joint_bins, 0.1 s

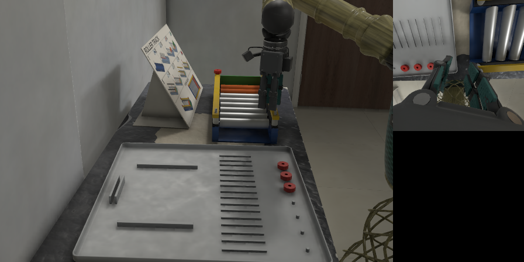R joints 117 52 78 135 -72 -86 105, 497 -144 920, 1 -1 -100, -41 -91 1, 38. Torso joints 480. Base. Camera 720 989 1335, -1 -91 -41, -100 1 1

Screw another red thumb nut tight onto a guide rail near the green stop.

125 118 129 128 126 132 125 87 129 128 128 128
